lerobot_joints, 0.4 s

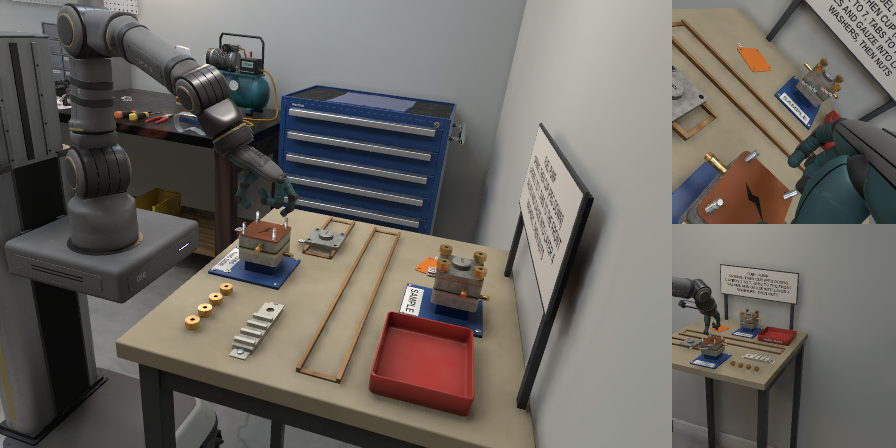R joints 29 -6 10 112 22 41 -31, 461 -77 112, -2 5 -100, 100 1 -2, 35, tips 13 7 94, 12 72 95, 5 37 62. Torso joints 424. Base. Camera 760 -772 420, -22 89 -39, 96 28 9
{"j1.pos": 29.0, "j2.pos": -5.7, "j3.pos": 10.0, "j4.pos": 112.4, "j5.pos": 21.7, "j6.pos": 41.4, "j7.pos": -30.7, "grip.pos": 43, "thumb_x.pos": 12.5, "thumb_y.pos": 7.0, "thumb_z.pos": 94.4, "index_x.pos": 12.3, "index_y.pos": 72.5, "index_z.pos": 95.4, "middle_x.pos": 5.2, "middle_y.pos": 36.6, "middle_z.pos": 62.4, "t1.pos": 423.9, "forward.pos": 0.0, "left.pos": 0.0, "turn_left.pos": 0.0}

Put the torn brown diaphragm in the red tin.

{"j1.pos": 28.7, "j2.pos": -5.5, "j3.pos": 10.8, "j4.pos": 114.1, "j5.pos": 19.6, "j6.pos": 38.6, "j7.pos": -29.7, "grip.pos": 47, "thumb_x.pos": 12.6, "thumb_y.pos": 5.4, "thumb_z.pos": 94.9, "index_x.pos": 12.4, "index_y.pos": 73.3, "index_z.pos": 95.8, "middle_x.pos": 5.2, "middle_y.pos": 36.7, "middle_z.pos": 63.1, "t1.pos": 423.9, "forward.pos": -0.1, "left.pos": 0.0, "turn_left.pos": 0.0}
